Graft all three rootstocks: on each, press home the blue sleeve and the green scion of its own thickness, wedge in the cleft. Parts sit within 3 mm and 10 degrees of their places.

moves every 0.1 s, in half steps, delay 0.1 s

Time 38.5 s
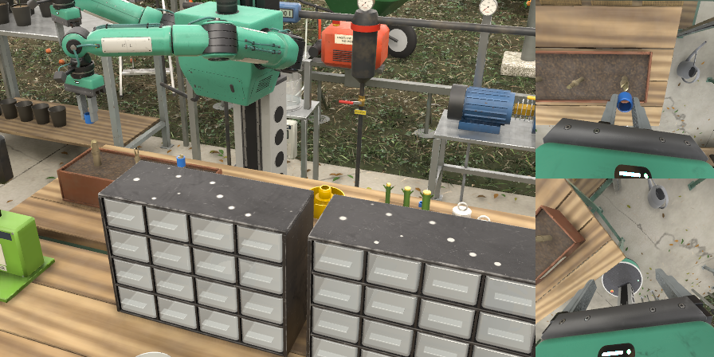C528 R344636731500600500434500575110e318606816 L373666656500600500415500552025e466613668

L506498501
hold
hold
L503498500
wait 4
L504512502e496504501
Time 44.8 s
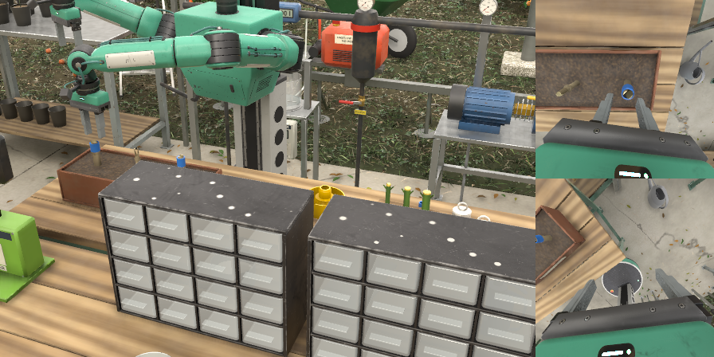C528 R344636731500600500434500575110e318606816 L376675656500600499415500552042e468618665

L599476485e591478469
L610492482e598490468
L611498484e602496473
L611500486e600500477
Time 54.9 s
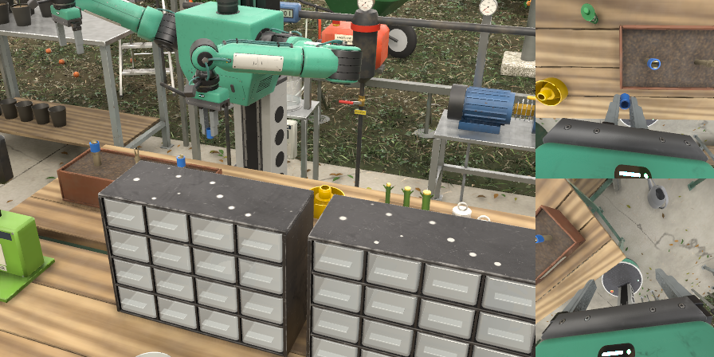C528 R344636730500600500434500575110e318606816 L455669638500600500415500552018e545627657

L396482513
L396482513
L399484513
L399482513
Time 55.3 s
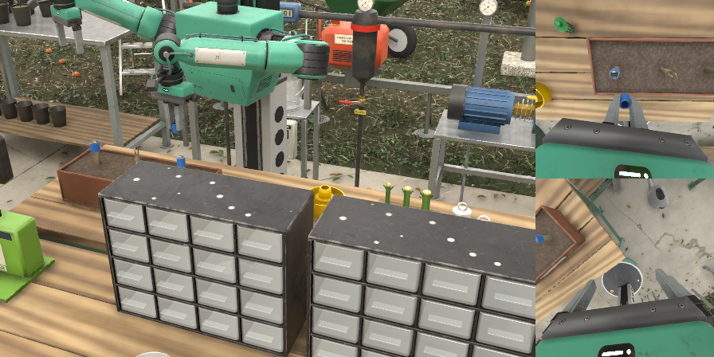C528 R344636730500600500434500575110e318606816 L432666640500600500415500552018e524622653

L402482513
L412486513e408486511
L438500510
L463510505
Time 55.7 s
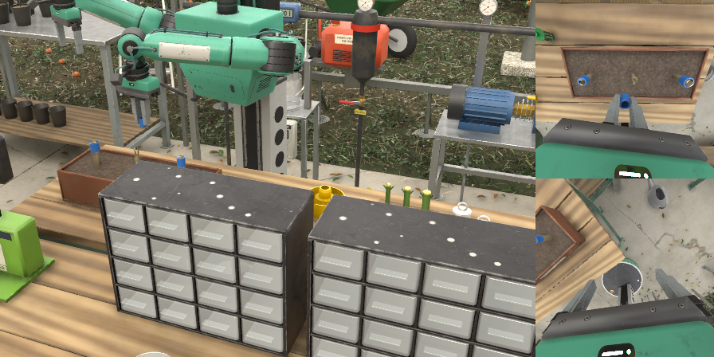C528 R344636730500600500434500575110e318606816 L410663643501600500415500552018e502619654

L486512501
L500510500
hold
hold
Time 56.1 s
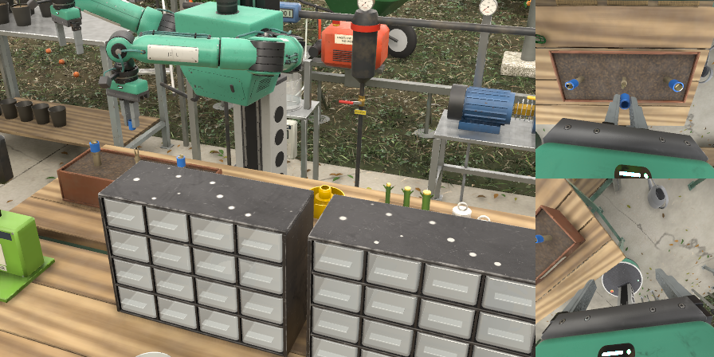C528 R344636730500600500434500575110e318606816 L405666643500600500415500552018e497620654

L501498502
L501498502
hold
hold
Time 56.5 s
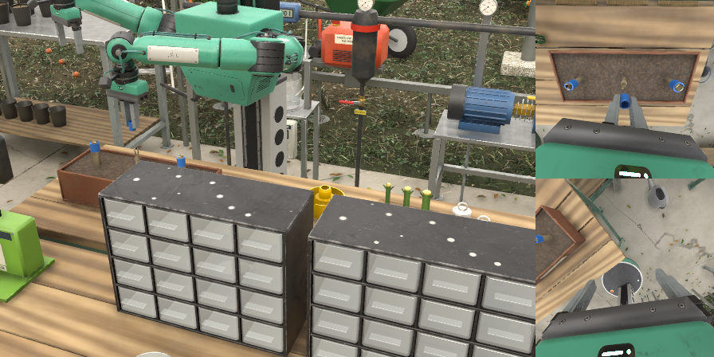C528 R344636731500600500434500575110e318606816 L405666643500600500415500552018e497620654

L506498501
hold
L506498501
hold
hold
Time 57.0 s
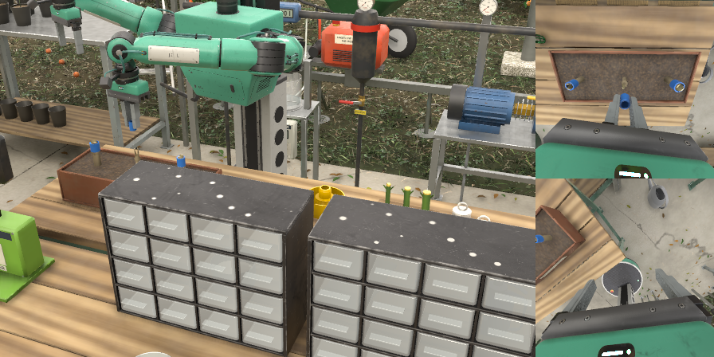C528 R344636731500600500434500575110e318606816 L405666643500600500415500552018e497620654

hold
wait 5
L503512500
L503528500
L504542502
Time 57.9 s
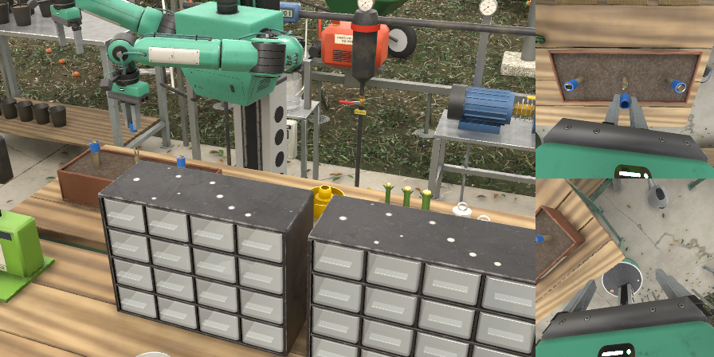C528 R344636731500600500434500575110e318606816 L405668643500600500415500552018e498621654

L504546502
L503542500
L503536500e497516497
L503526500e496510498
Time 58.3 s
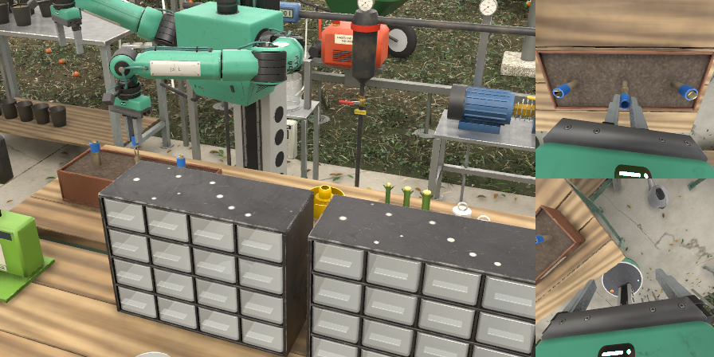C528 R344636730500600500434500575110e318606816 L406678643500600500415500552018e498626653

L501516502e494506499
Le494506499
hold
hold
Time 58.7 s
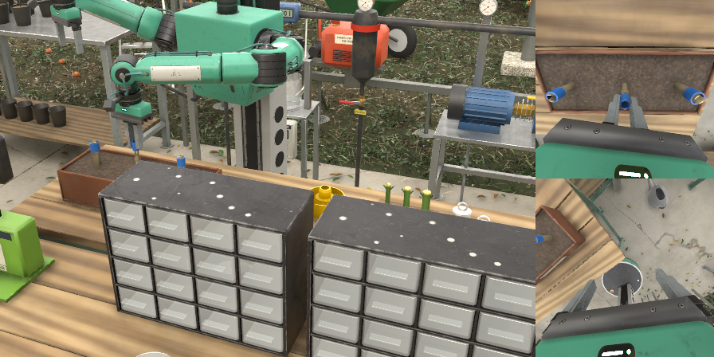C528 R344636731500600500434500575110e318606816 L406681643500600500415500552018e498627652

hold
L504502502
L503506500
L503508500
L501510502
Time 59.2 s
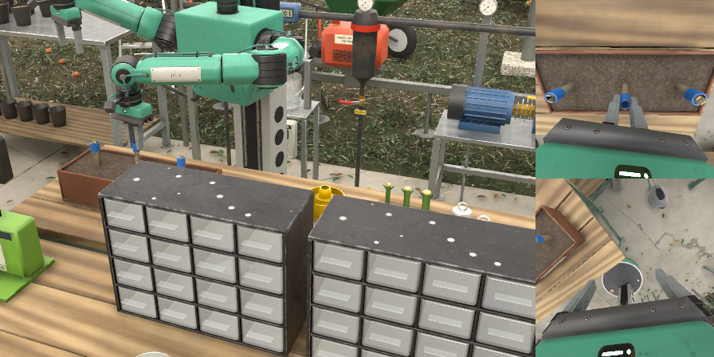C528 R344636731500600500434500575110e318606816 L406682643500600500415500552018e498627652

L501510502
L501508502
L503508500
L504508502
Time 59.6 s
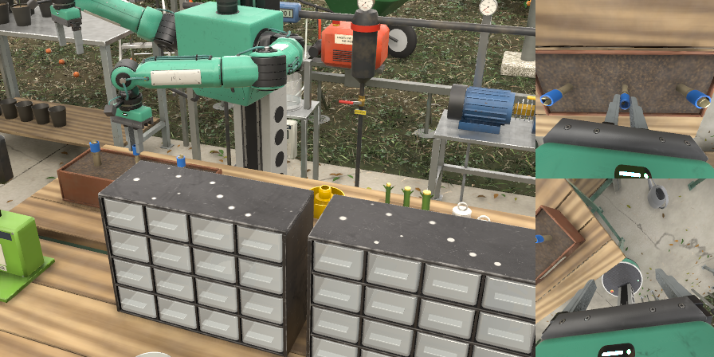C528 R344636731500600500434500575110e318606816 L406684643500600500415500552018e498629652

L504508502
L501510502
L501510502
L503510500
